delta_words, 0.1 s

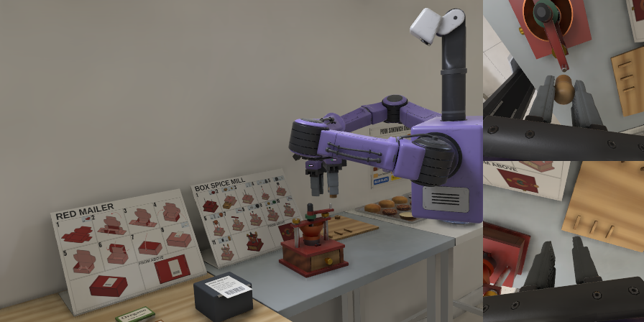R 261 376 1631, 0 100 0, 54 0 84, 27. L 283 329 1447, 1 100 0, 5 0 100, 27. Base. Camera 568, -1 15 99, 100 7 0

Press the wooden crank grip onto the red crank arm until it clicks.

R right 0 tipaway 0 L left 1 down 2 tipaway 0 close 26
